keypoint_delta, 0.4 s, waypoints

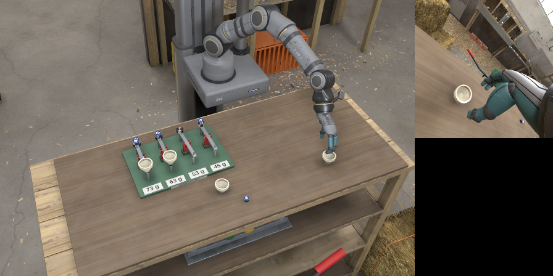R 394 1063 1012, -1 100 0, 16 0 -99, 57, tips 13 4 104, 20 74 105, 5 74 105. Base. Camera 1160, 0 72 70, 100 1 0

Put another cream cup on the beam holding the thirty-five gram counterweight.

R520524493496501494509501506t500500500i500500500m500500500 B500500500
